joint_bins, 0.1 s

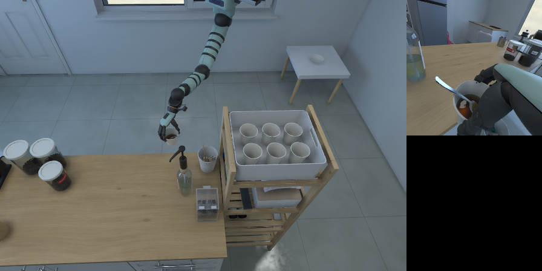R joints 77 52 57 0 -63 35, 205 -765 1000, 38 -15 -91, -24 -97 6, 80, tips 15 0 125, 25 94 125, 5 95 126, -15 90 122, -37 88 109. Torso joints 266. Base. Camera 894 -1370 2142, -38 49 -78, 79 62 1

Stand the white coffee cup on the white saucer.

128 128 128 128 128 128 173 128 128 128 128 128 128 128 128 128 128 128 128 128 128 128 128 116 149 135
